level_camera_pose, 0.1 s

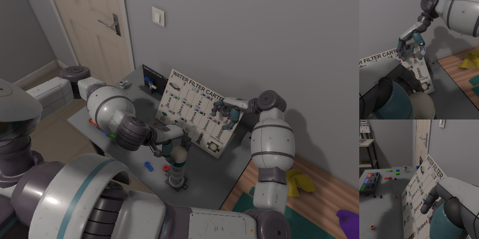R 216 820 601, -42 88 -21, -45 0 89, 39, tips 22 17 145, 22 98 146, 9 54 93. L 31 772 407, 28 95 -16, -62 4 -79, 55, tips 22 -19 153, 34 -94 155, 9 -95 154. Base. Camera 1063, 4 81 59, 100 -4 0
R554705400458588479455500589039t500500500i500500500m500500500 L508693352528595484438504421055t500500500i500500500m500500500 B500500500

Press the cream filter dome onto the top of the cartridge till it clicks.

L508693352528595483438504421040t501490499i499505499m500505499
